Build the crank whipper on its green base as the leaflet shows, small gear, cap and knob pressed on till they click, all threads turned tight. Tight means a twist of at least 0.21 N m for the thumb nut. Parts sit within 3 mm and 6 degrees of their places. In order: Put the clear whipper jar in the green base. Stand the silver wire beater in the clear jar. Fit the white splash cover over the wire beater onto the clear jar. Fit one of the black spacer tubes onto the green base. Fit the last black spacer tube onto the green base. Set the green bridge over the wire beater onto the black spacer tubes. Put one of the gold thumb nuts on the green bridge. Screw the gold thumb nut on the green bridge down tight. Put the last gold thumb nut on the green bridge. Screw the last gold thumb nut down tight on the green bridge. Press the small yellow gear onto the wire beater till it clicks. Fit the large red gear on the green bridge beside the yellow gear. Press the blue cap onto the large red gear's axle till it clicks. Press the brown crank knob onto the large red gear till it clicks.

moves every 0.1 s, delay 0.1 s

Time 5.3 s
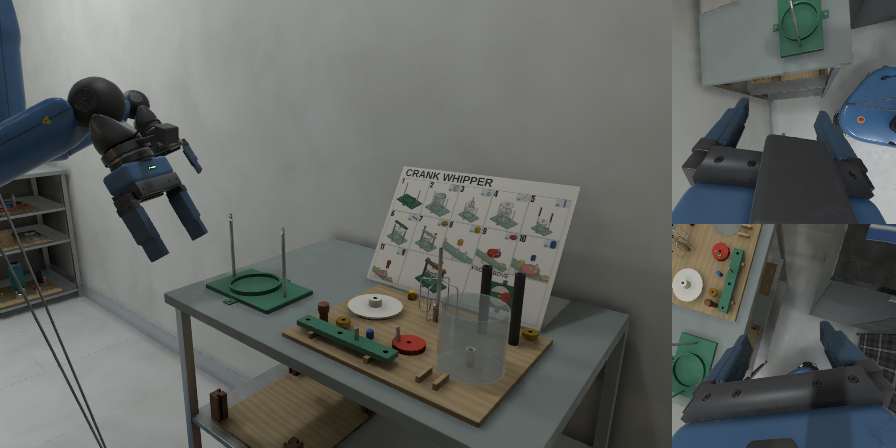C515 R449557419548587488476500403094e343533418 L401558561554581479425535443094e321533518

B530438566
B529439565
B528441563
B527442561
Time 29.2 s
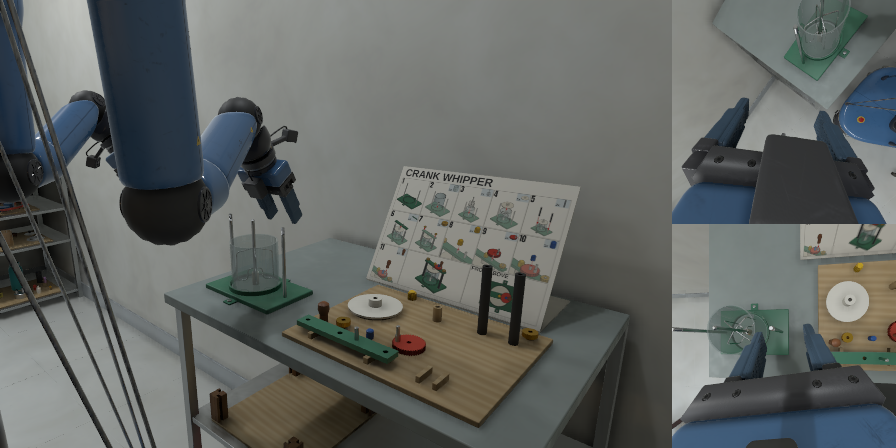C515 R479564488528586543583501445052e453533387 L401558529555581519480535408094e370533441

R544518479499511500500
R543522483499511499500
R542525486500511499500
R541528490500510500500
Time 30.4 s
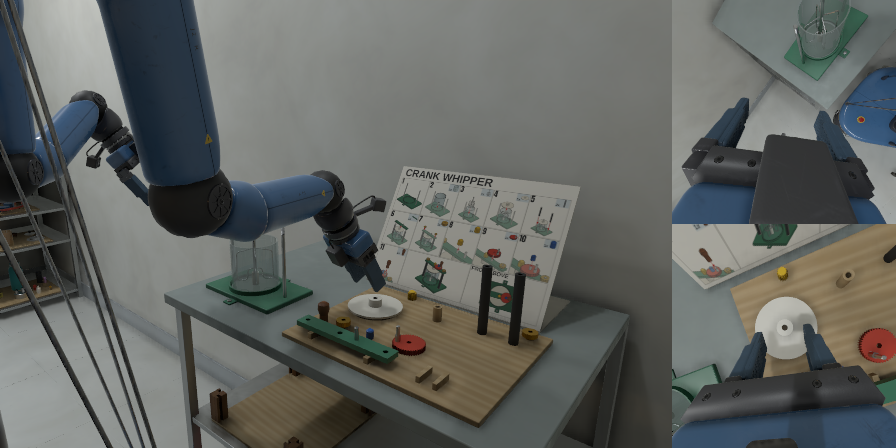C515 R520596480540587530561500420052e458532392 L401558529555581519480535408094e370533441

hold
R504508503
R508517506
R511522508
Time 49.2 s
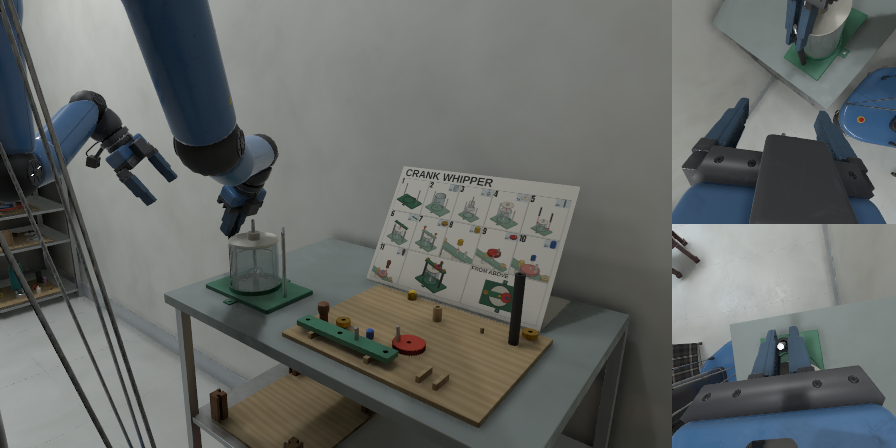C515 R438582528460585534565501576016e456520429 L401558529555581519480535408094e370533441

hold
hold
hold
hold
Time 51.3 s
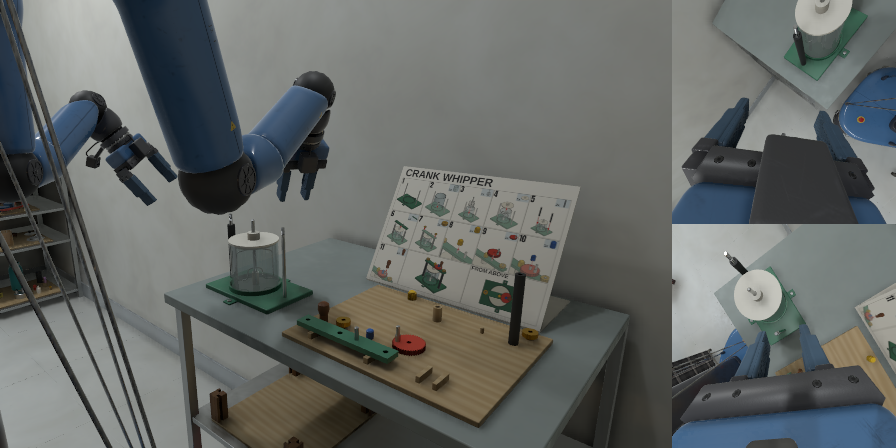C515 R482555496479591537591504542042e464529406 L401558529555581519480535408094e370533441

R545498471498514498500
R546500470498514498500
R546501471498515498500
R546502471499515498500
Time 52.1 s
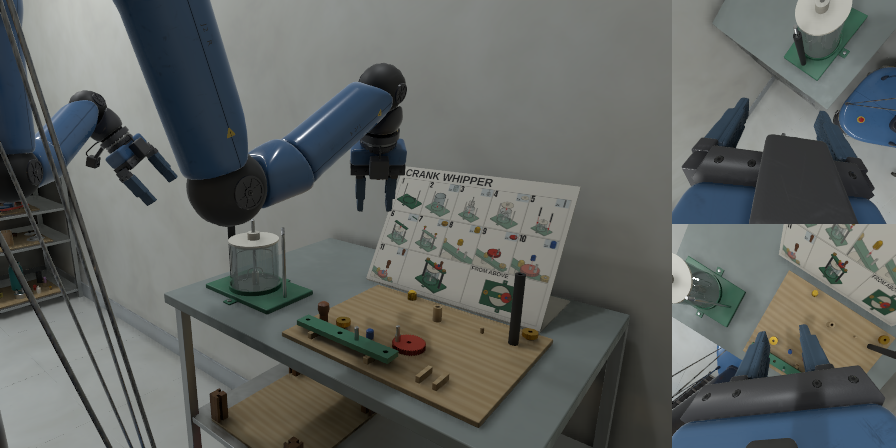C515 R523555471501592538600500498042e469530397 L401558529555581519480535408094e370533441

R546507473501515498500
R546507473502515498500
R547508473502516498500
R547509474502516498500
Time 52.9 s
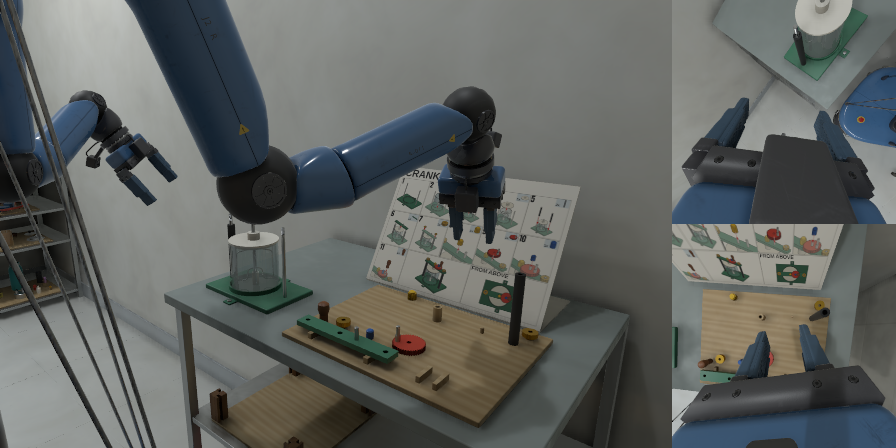C515 R564563447523589539588498453042e480528393 L401558529555581519480535408094e370533441

R533520492504513498500
R521517499503509498500
R509510501502505499500
hold
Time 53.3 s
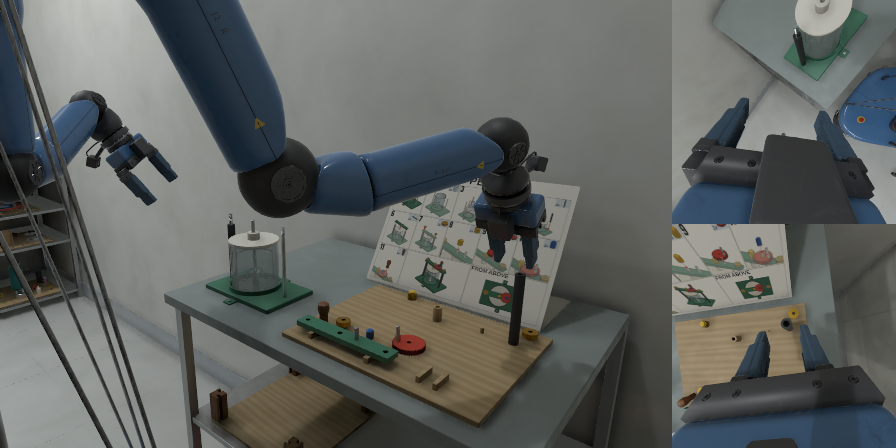C515 R579571443532587538577500436042e485526393 L401558529555581519480535408094e370533441

R500499501
hold
R501501501
R503508504
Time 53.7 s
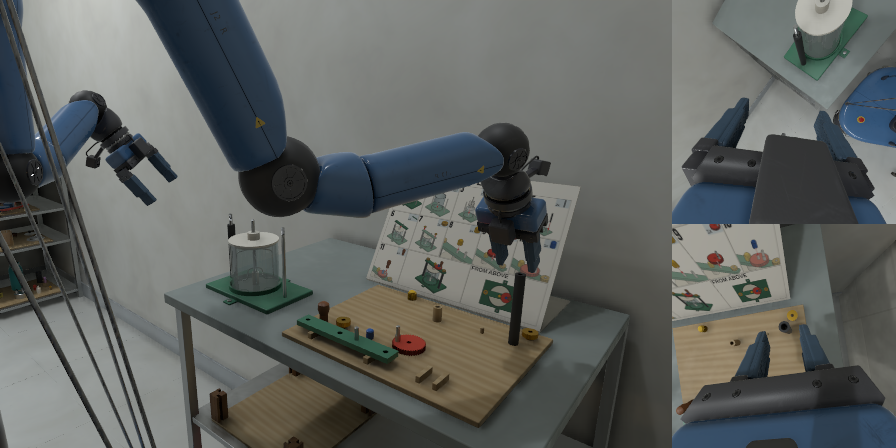C515 R580572443533586539576500435042e486526393 L401558529555581519480535408094e370533441

R506516508
R508521510
R508522510
R506515507
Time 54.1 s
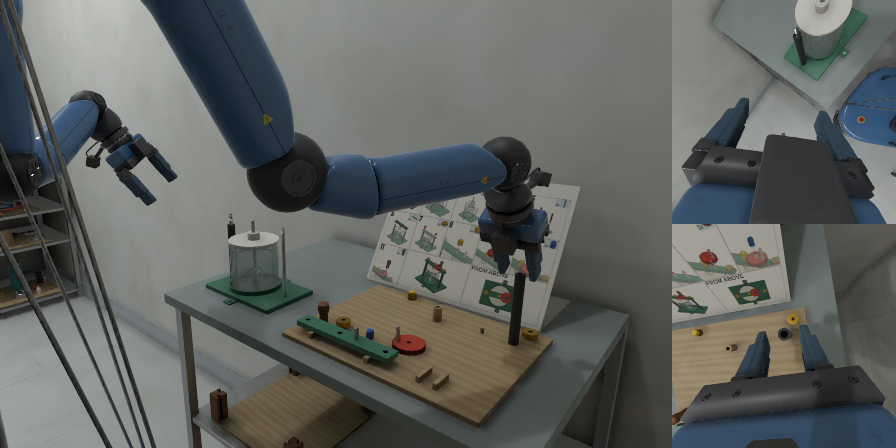C515 R582578446533586539576500435042e488525395 L401558529555581519480535408094e370533441

R502507503
hold
R500500499
R500500499500500500460
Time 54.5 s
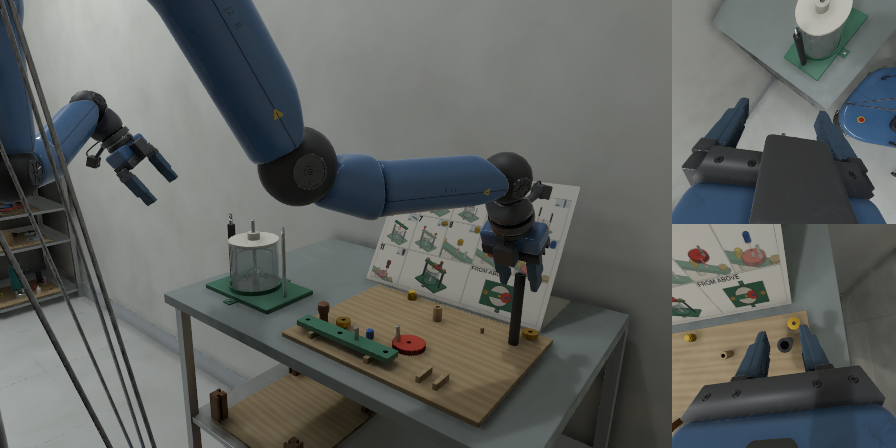C515 R584583448533586539576500435042e491523396 L401558529555581519480535408094e370533441

R500500500500500500460
R500500500500500500460
hold
R500499500500500500463
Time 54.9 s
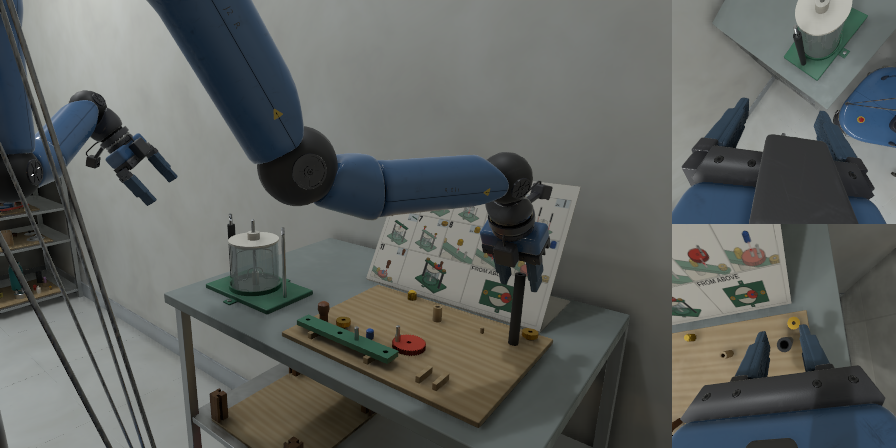C515 R584583448533586539576500435037e491523396 L401558529555581519480535408094e370533441

hold
hold
hold
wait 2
R500488500
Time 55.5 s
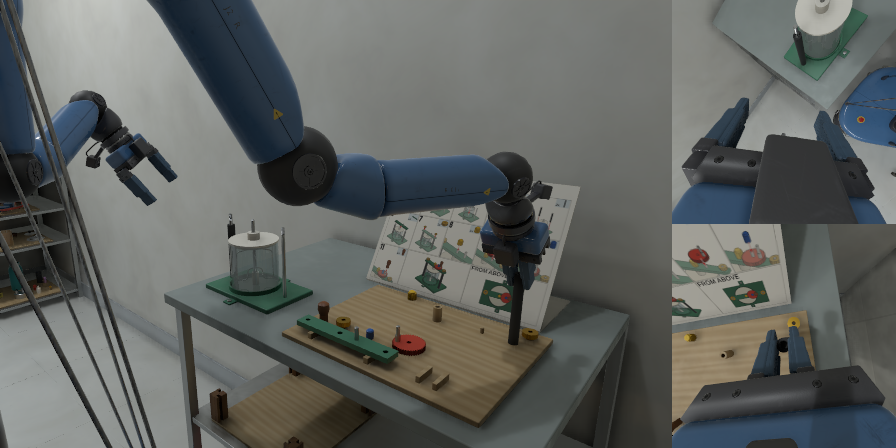C515 R584583448533586539576500435017e491523396 L401558529555581519480535408094e370533441

R499476500
R495468502500498500500
R489465505500496500500
R477464511500493500500
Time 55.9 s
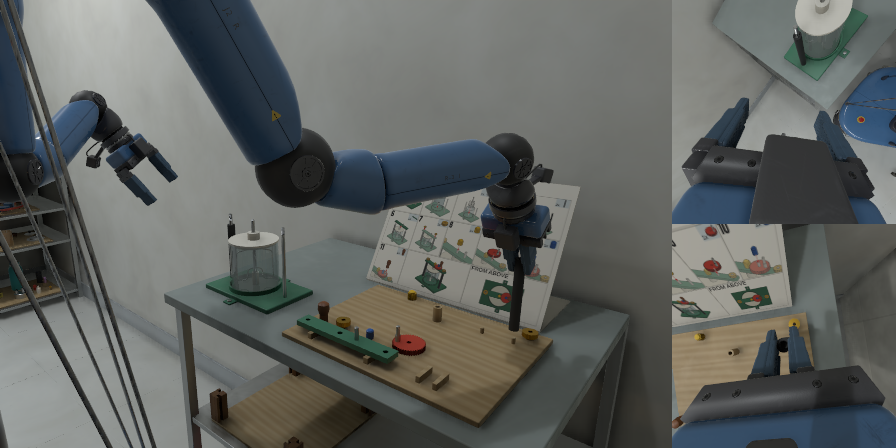C515 R583574449532586539577500436017e490524396 L401558529555581519480535408094e370533441

R465467517500491500500
R458471521500490500500
R455475522500490500500
R453477522500490501500
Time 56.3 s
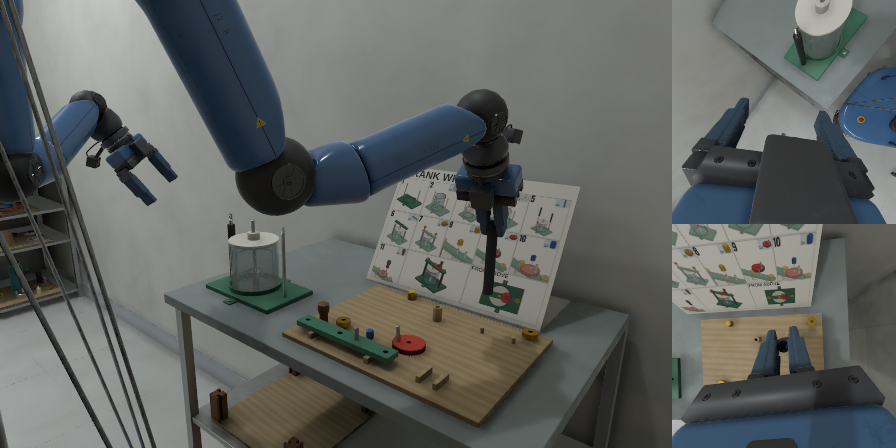C515 R569559455528586542584500445017e483527396 L401558529555581519480535408094e370533441

R453479522500490501500
R453481523500490500500
R452482523500490500500
R451483523501490501500
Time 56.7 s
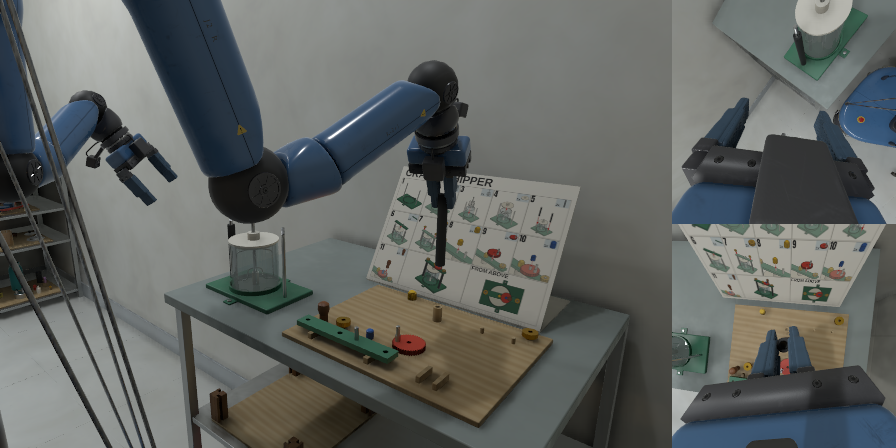C515 R549550465522586546591499458017e475529396 L401558529555581519480535408094e370533441

R451484523501490501500
R451485524500490501500
R450486524500490501500
R450487524500491500500
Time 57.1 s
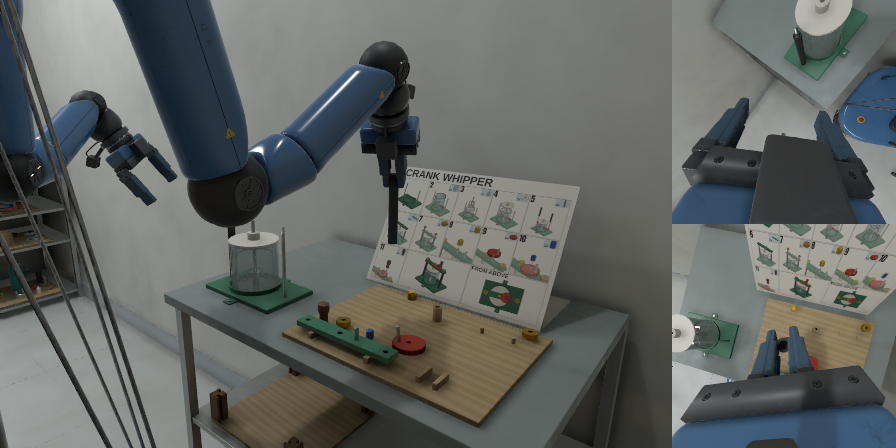C515 R527542474514586549596500472017e469530397 L401558529555581519480535408094e370533441

R451488524500490500500
R450489523500490501500
R450490523501490501500
R450492524501489500500
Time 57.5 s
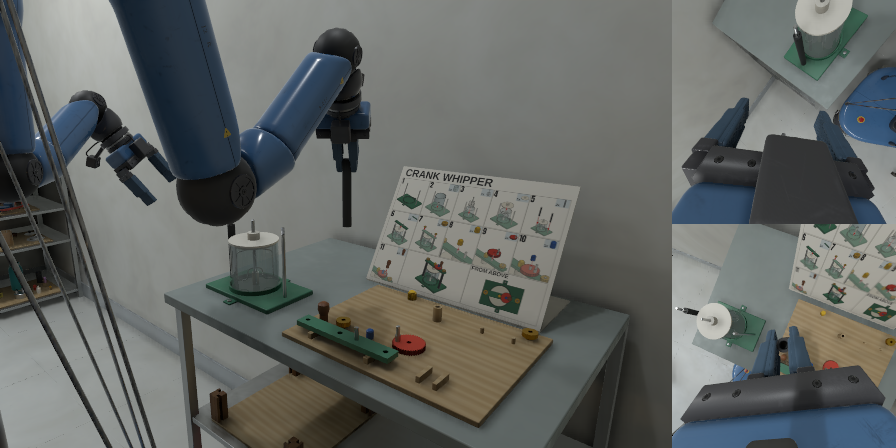C515 R505537485507586550599500486017e464530400 L401558529555581519480535408094e370533441

R450494524500489500500
R451500523500489501500
R455507520500489501500
R469513514500491500500
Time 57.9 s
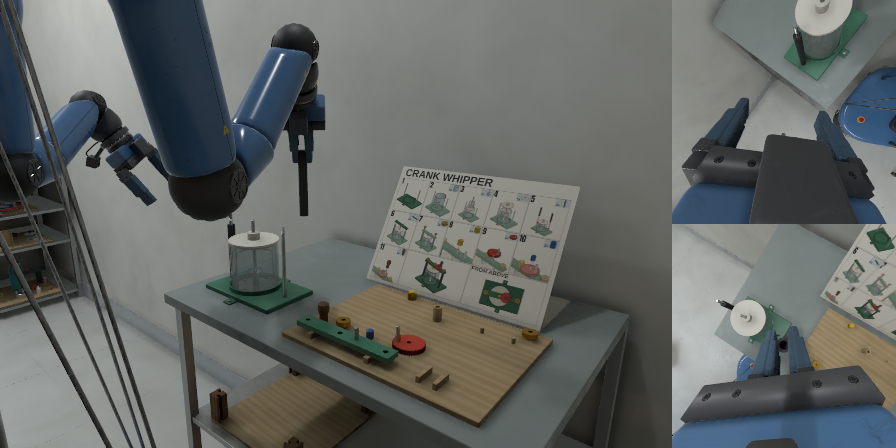C515 R483535495499586550600500503017e461530404 L401558529555581519480535408094e370533441

R483516507500494500500
R494511502501497501500
R499503500
hold
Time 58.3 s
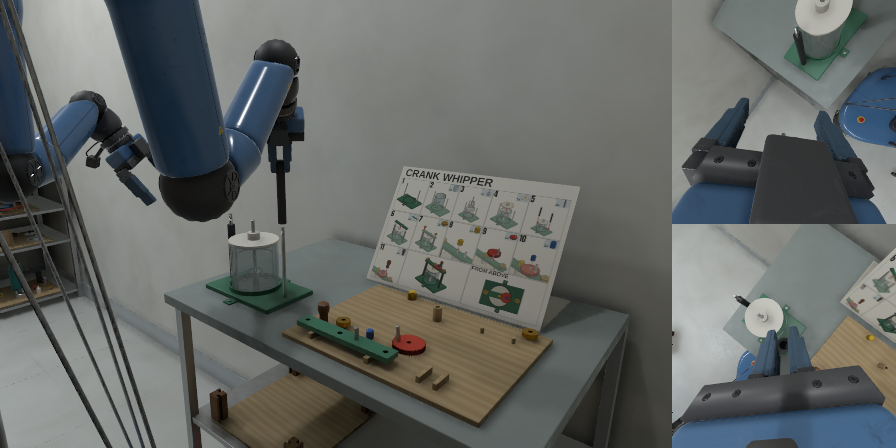C515 R473540499494586550599500512017e459530403 L401558529555581519480535408094e370533441

hold
R500502501
R500504501499500500500
R500506500
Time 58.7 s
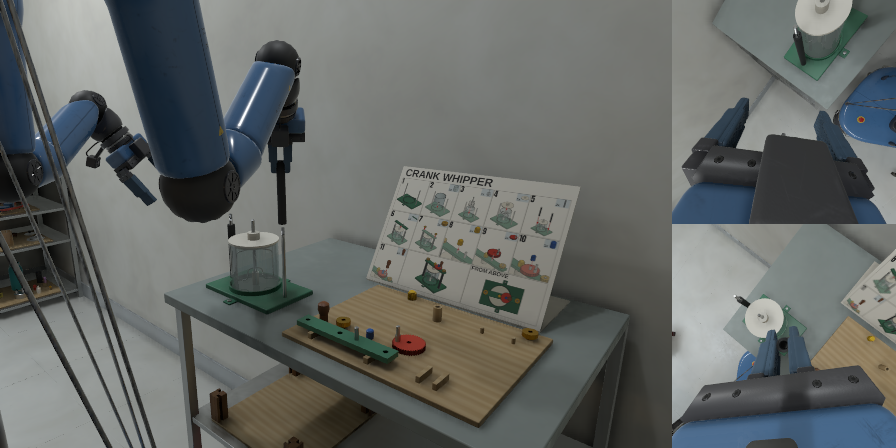C515 R474541499494586551599500512017e459530403 L401558529555581519480535408094e370533441

R501506499
R501507499
R500507500
hold
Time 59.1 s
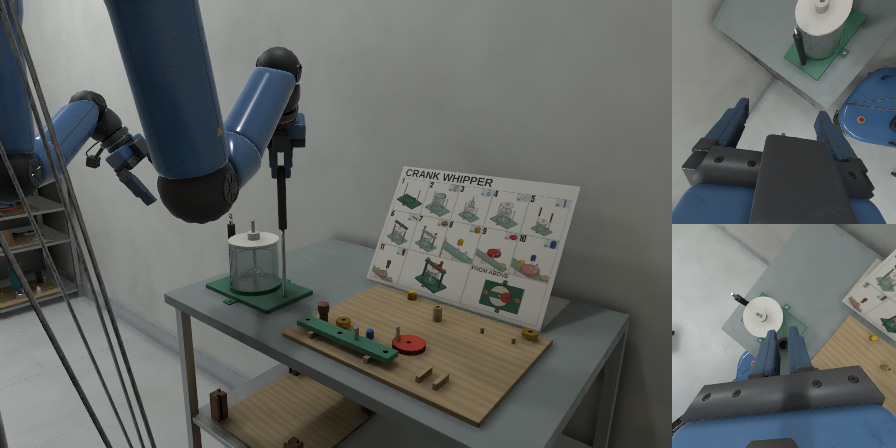C515 R474544499493586550599500512017e458530402 L401558529555581519480535408094e370533441

hold
R500500500
hold
R500502499
R500509499
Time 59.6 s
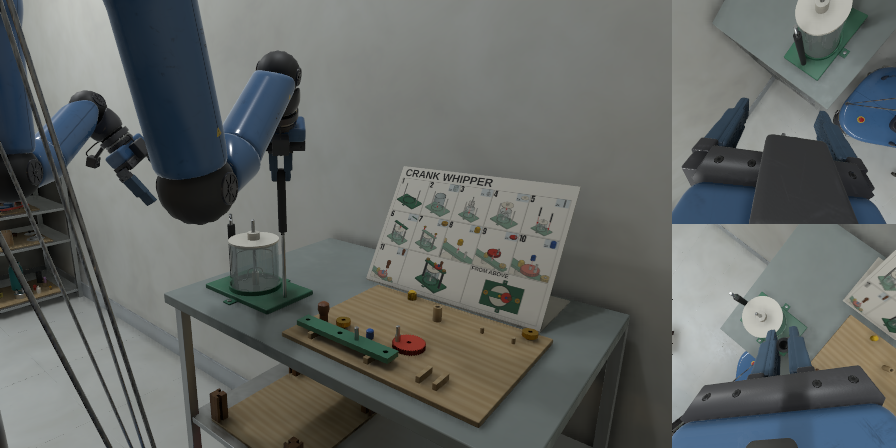C515 R474545499493586550599500512017e458531401 L401558529555581519480535408094e370533441

R500517500
R500528500
R500536500
R500541500
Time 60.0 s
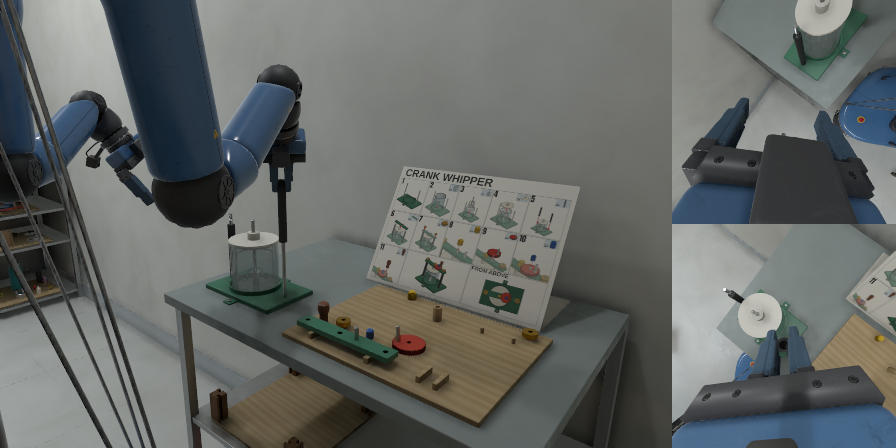C515 R474552499493587550599500512017e457531398 L401558529555581519480535408094e370533441

R500543500
R500542499
R500539500
R500531500
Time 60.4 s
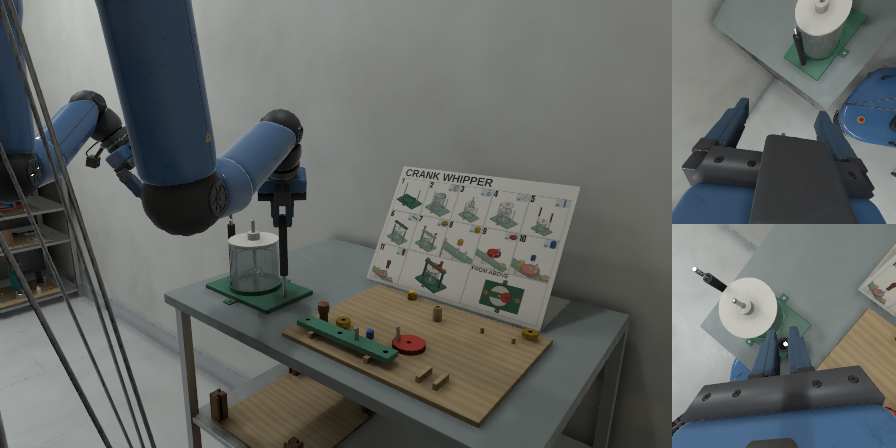C515 R474571499493586550599501512017e456532394 L401558529555581519480535408094e370533441

R499522500
R499513500
R500506500
hold
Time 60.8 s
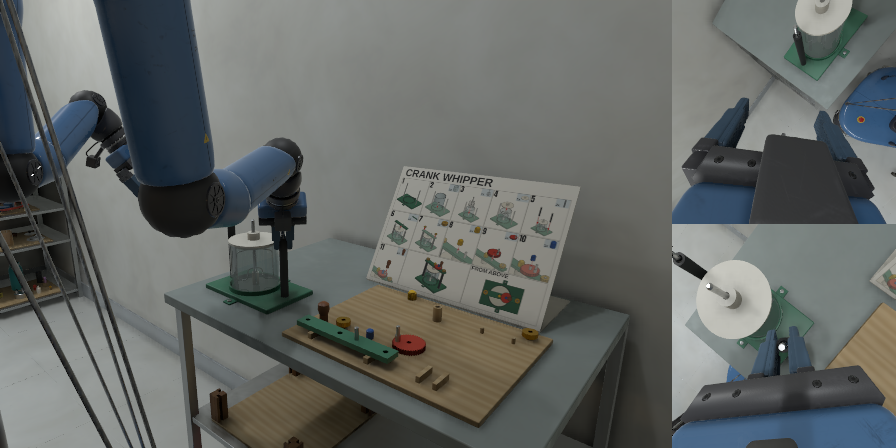C515 R474582499493586550599500512017e456532393 L401558529555581519480535408094e370533441

hold
R500500500500500500517
hold
hold
hold
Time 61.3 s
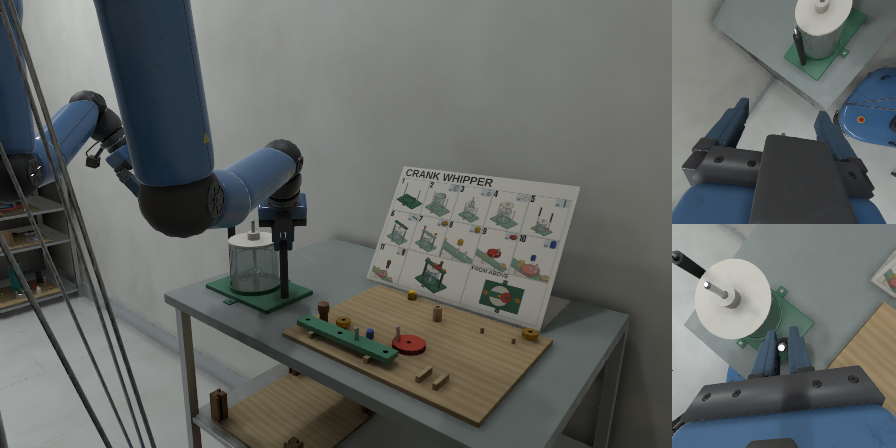C515 R474582499493586550599500512017e456532393 L401558529555581519480535408094e370533441

hold
hold
hold
hold
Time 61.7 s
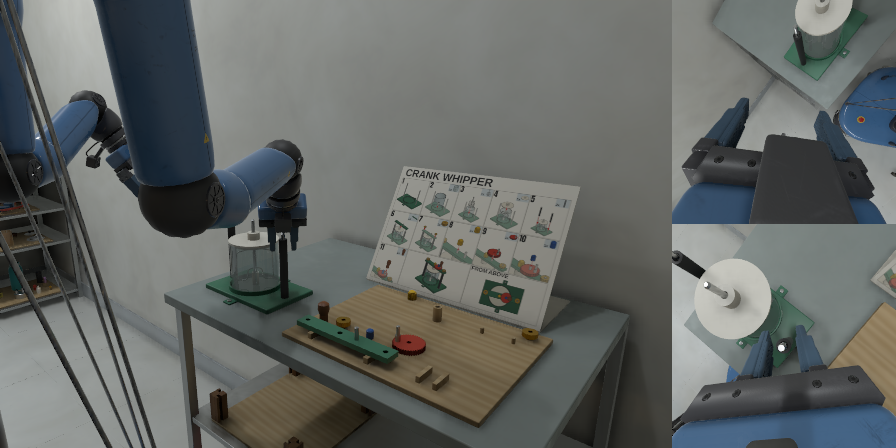C515 R474582499493586550599500512034e456532393 L401558529555581519480535408094e370533441

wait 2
R500491495
R502482488500498500500
R508479477500495500500
R515480468500491500520
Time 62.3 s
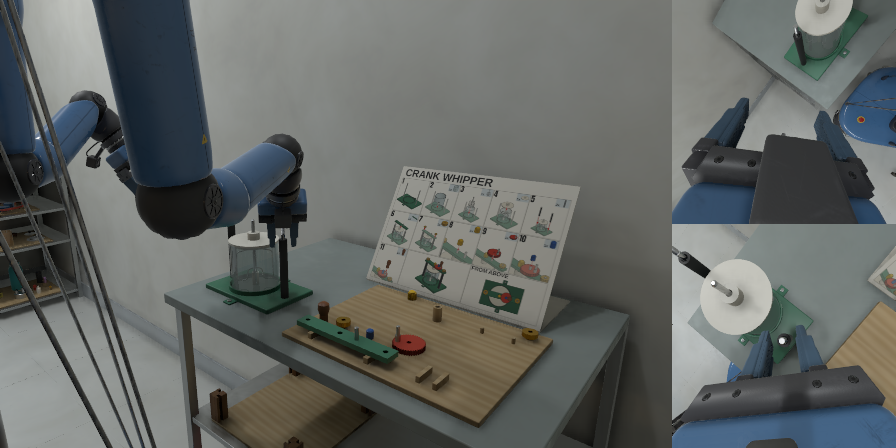C515 R474579496493586550599500513034e455532391 L401558529555581519480535408094e370533441

R521487462499489500500
R525495459499488500500
R528501458499487500500
R530505459499487499500
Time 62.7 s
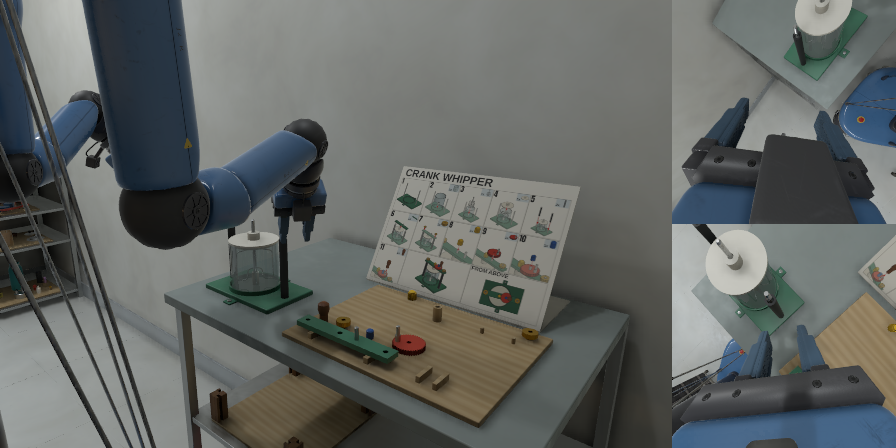C515 R483573480485587548596500529043e453533383 L401558529555581519480535408094e370533441

R530509459499487499500
R529512459498487499500
R529514460498487499500
R530517461499486500500
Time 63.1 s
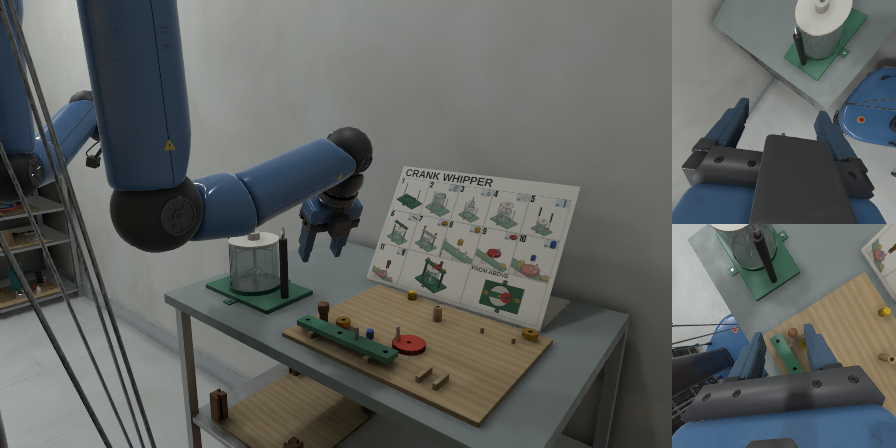C515 R496576462477587543588500547054e452533381 L401558529555581519480535408094e370533441

R529520462499486500500
R528523464499486499500
R523529468498486499500
R516531475498487499500
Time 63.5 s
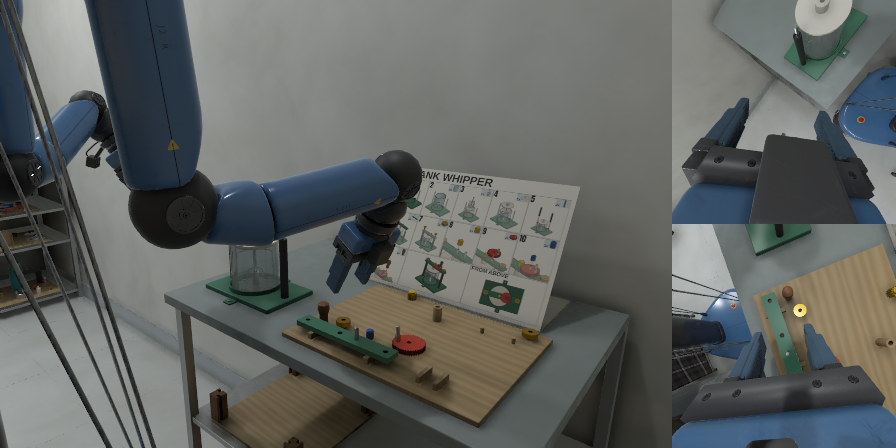C515 R508584446469588537576500564054e457533384 L401558529555581519480535408094e370533441

R507528487499491499500
R500523497499495499500
R498513500499497499500
hold
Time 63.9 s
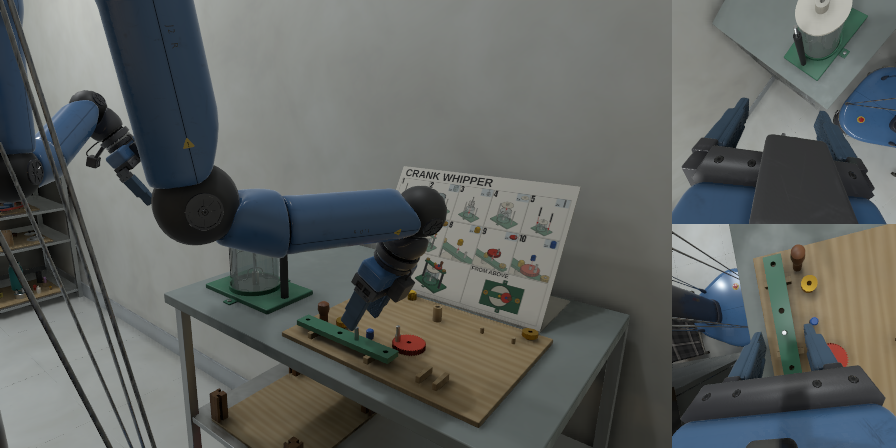C515 R512597439465588531566500575054e462532386 L401558529555581519480535408094e370533441

hold
hold
R497509503
R494518506
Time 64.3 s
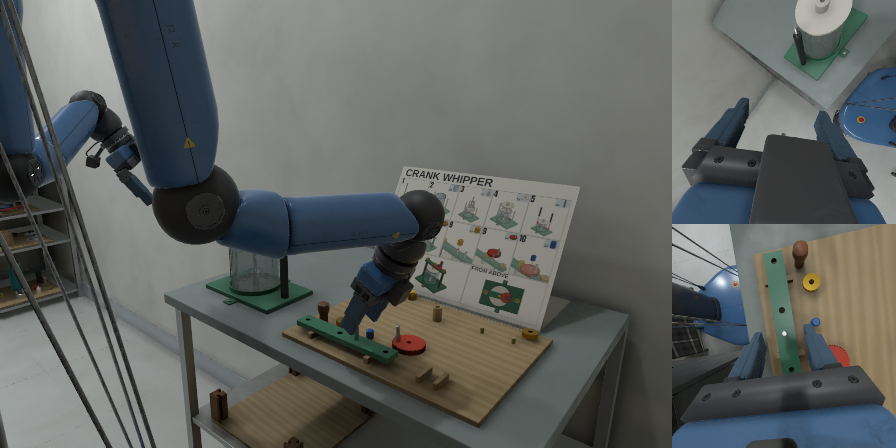C515 R512597439465589530566500576054e462532386 L401558529555581519480535408094e370533441

R491522507
R491522508
R494516505
R497507502
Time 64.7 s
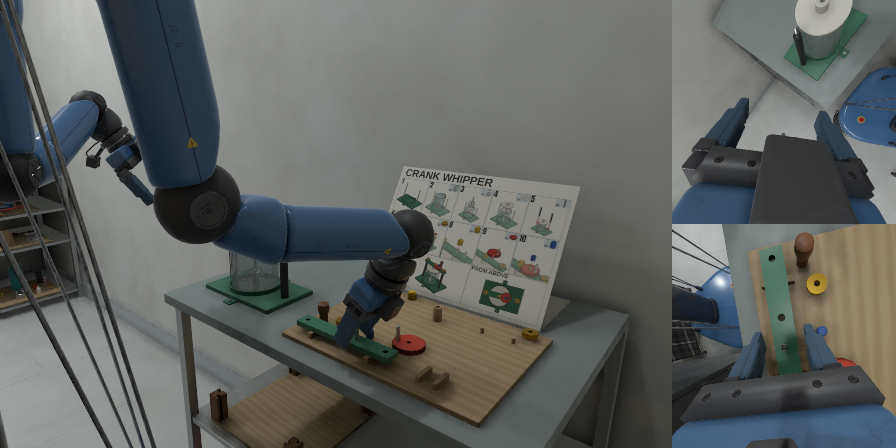C515 R509607442465589530565500576054e462532387 L401558529555581519480535408094e370533441

R498502501
hold
hold
R500500500500500500460
R501500500500500500460
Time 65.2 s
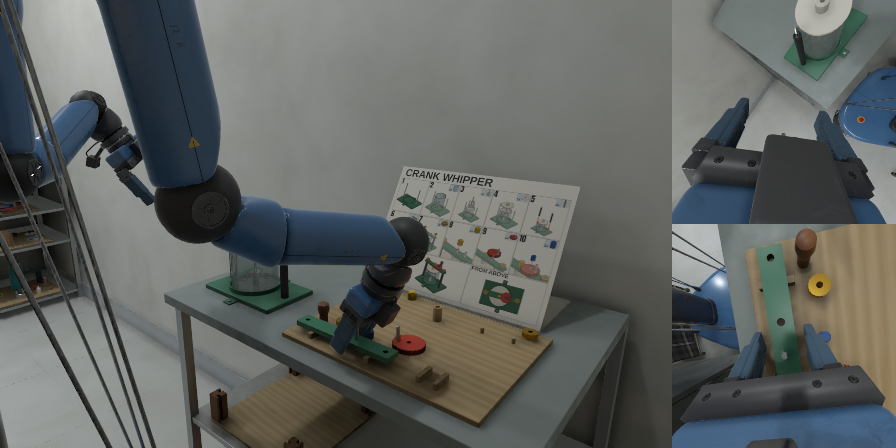C515 R508609443465589530566500576054e462532387 L401558529555581519480535408094e370533441

R501499500500500500460
R500499499500500500460
R499500499500500500466
hold
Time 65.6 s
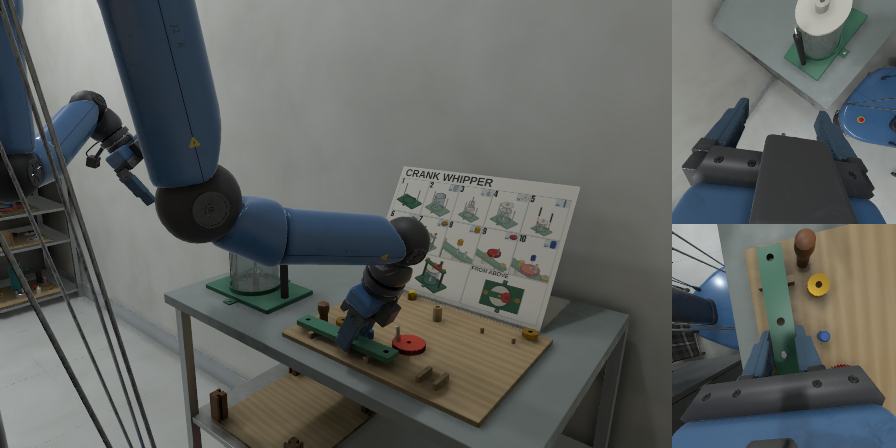C515 R508609443465589530566500575031e463532387 L401558529555581519480535408094e370533441

R500500500
hold
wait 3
R500490500
R499479501
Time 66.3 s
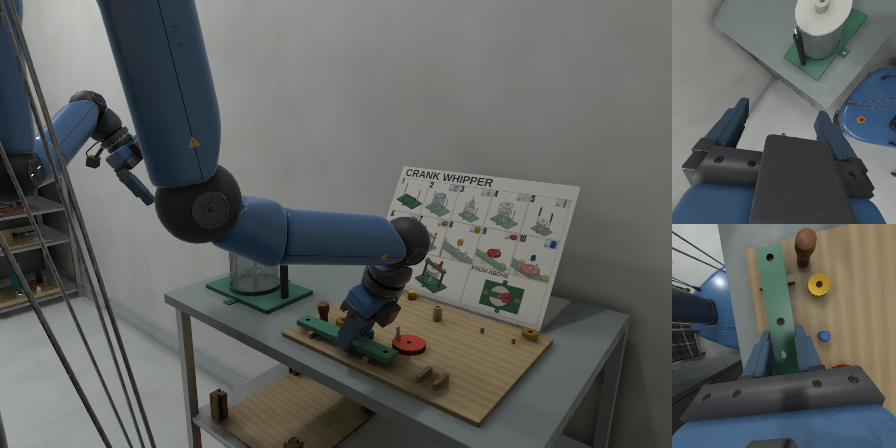C515 R508608443465589530566500576031e463532387 L401558529555581519480535408094e370533441

R496467506
R492458511
R486456518
R482460524
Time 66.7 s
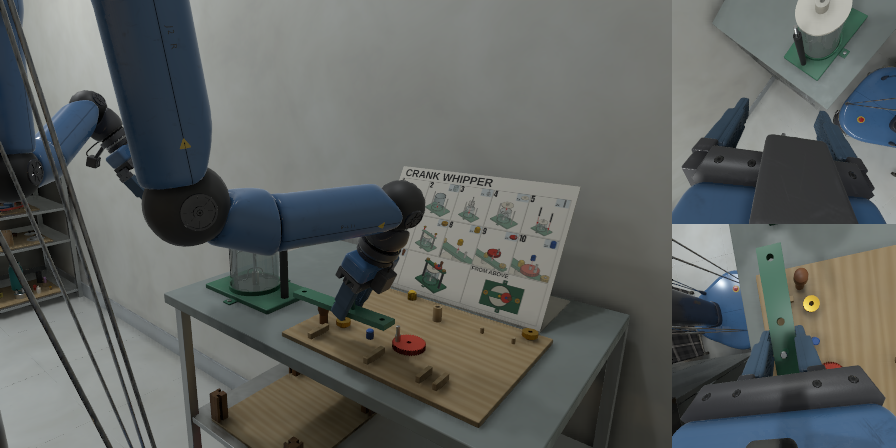C515 R506593446466589530566500575031e459533386 L401558529555581519480535408094e370533441

R479465529
R477469532
R476473534
R475476536
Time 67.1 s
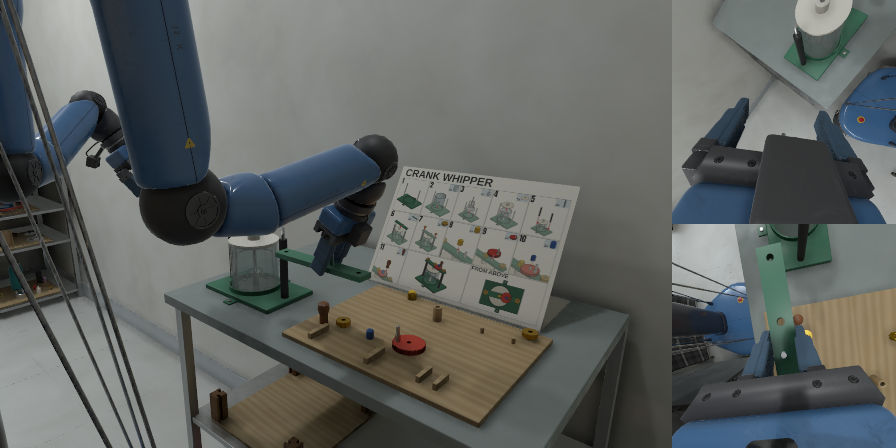C515 R496578459465589530566500576031e458533387 L401558529555581519480535408094e370533441

R474478537
R473480537
R473481538
R472483539
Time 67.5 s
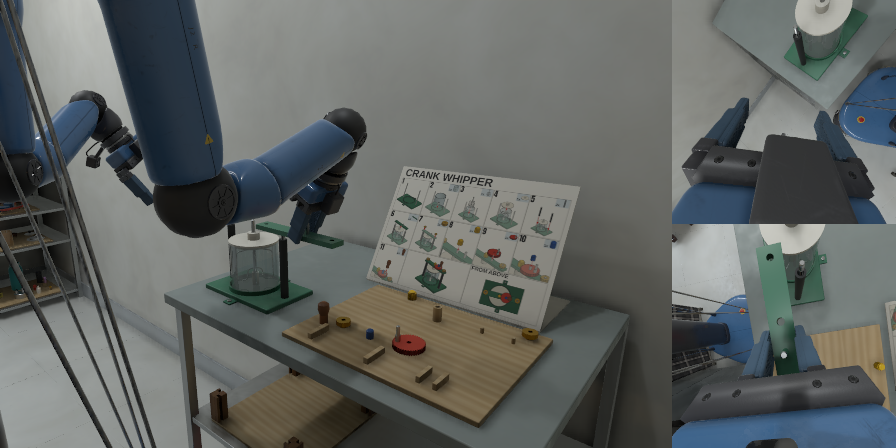C515 R484569476465589530566501576031e460532392 L401558529555581519480535408094e370533441

R472486539
R472489539
R472492540
R472495540
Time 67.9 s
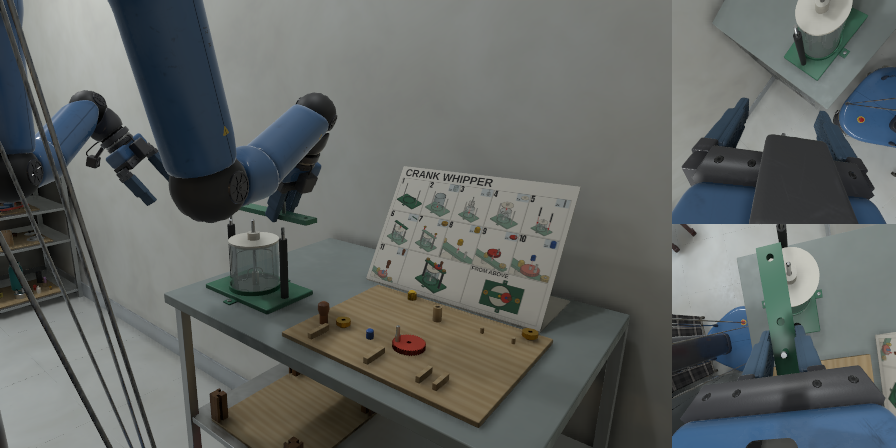C515 R471563493465589530566501576031e462530402 L401558529555581519480535408094e370533441

R474502536
R477509531
R486515521
R494516510
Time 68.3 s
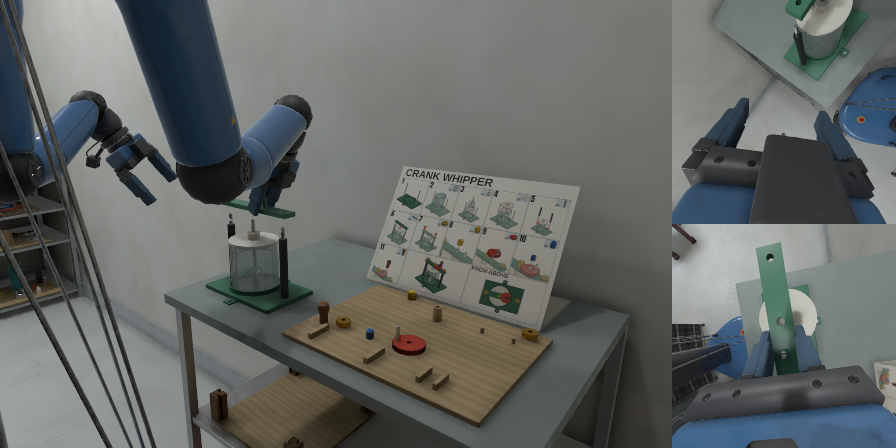C515 R460565508465589530565501576031e461527413 L401558529555581519480535408094e370533441

R499511502
hold
R501500499
hold
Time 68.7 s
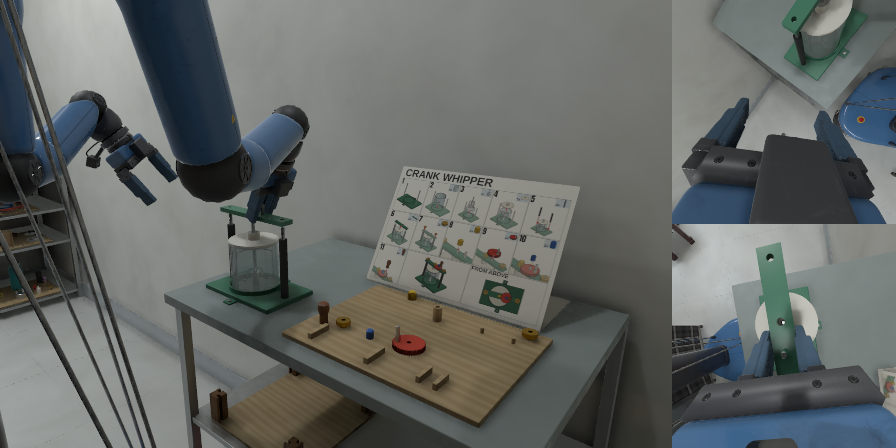C515 R459569509465589530566500576031e461526415 L401558529555581519480535408094e370533441

hold
R500501500
R500503500
R500504500
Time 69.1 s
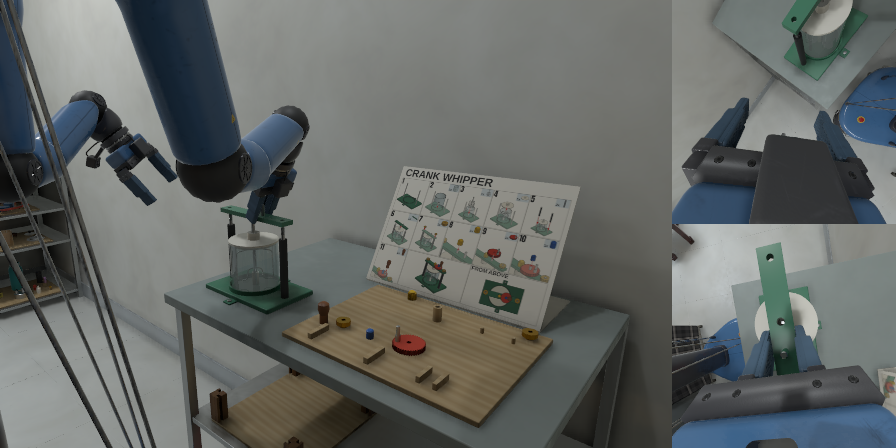C515 R459570510465589530566500576031e461526415 L401558529555581519480535408094e370533441

R500505499
R500508499
R500511500
R500511500
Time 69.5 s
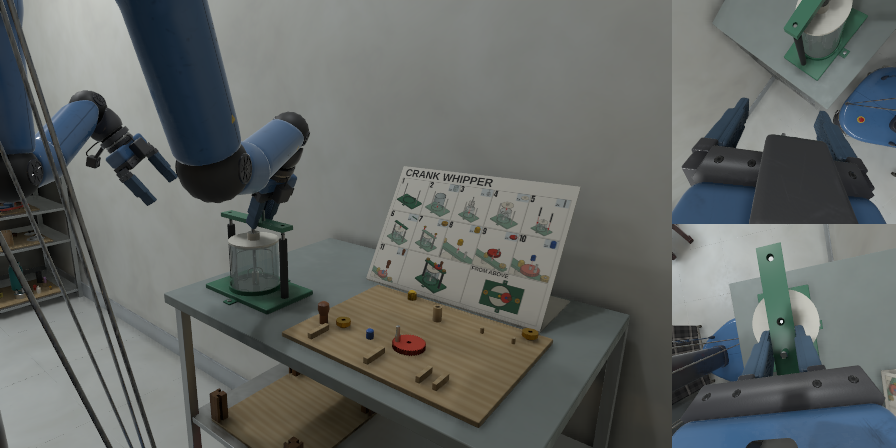C515 R459573509465589530566500576031e461526414 L401558529555581519480535408094e370533441

R500510500
R500507500
R500504499
hold
